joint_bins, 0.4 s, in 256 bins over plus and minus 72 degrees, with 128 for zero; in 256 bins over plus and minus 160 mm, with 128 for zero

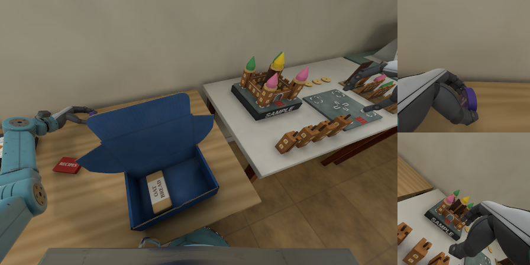R joints 53 103 -37 109 109 -41 -10, 484 -455 1062, 25 8 -96, 92 29 26, 60, tips 15 9 124, 21 84 125, 4 84 125. L joints 41 35 20 52 70 -63 -2, 617 495 844, 36 -70 -62, -89 -45 0, 53, tips 15 -11 124, 21 -79 126, 4 -79 125. Torso joints 253. Base. Head 0 52. Camera 166 0 1301, 62 0 -78, 0 -100 0

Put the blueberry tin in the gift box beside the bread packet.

128 128 128 128 128 128 128 159 128 128 128 128 128 128 128 128 128 107 126 132 174 122 122 160 100 128 128 128 128 128 128 128 128 128 128 128 128 128 128 128
